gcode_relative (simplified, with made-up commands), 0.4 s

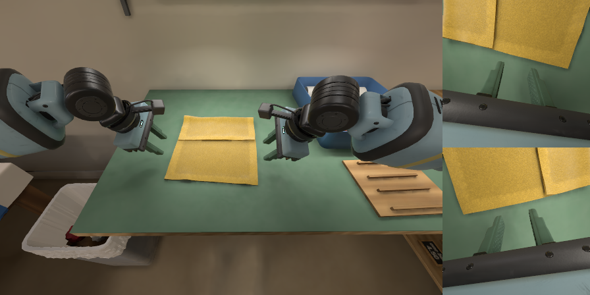R 528 -132 67, 33 26 -91, 94 -7 32, 40. L 548 176 68, 29 -27 -92, -94 7 -32, 39. Base. Head 0 48. Camera 221 0 413, 67 0 -74, 0 -100 0

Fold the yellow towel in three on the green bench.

T1 G91 G1 X-27.2 Y16.3 Z-2.0 A-3.7 B6.6 C-1.5 S40.4
T2 G91 G1 X-29.5 Y-12.4 Z-2.0 A3.9 B6.1 C1.1 S39.1
